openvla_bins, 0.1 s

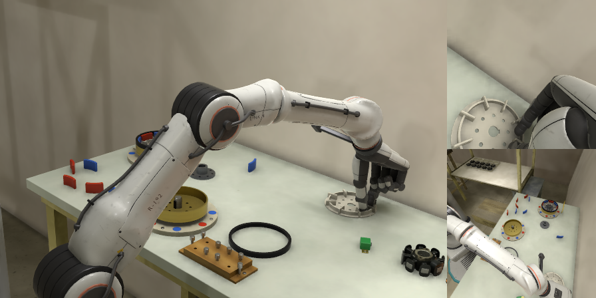R 358 131 1506, -4 93 38, 69 -25 68, 2, tips 22 49 176, 23 83 178, 9 62 106, -14 57 94, -30 55 85. Base. Camera 1544, 4 -93 -37

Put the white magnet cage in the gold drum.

128 128 128 128 128 128 0 128 129 128 128 127 128 128 128 128 128 128 128 128 128 128 128 128 128
